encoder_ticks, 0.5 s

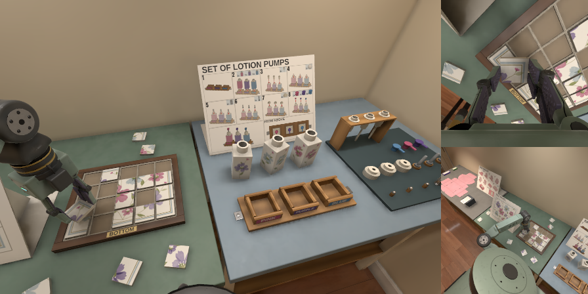R joints -97 110 83 114 69 89 -72, 572 258 80, -1 0 -100, 81 -59 -1, 47. Torso joints 598. Base. Camera 237 -19 513, 72 -17 -68, -23 -97 0
950,3297,2988,3341,2830,3062,1230,47,598,0,0,2048

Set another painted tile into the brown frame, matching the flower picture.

1164,3268,3068,3101,2873,3066,948,44,598,0,0,2048
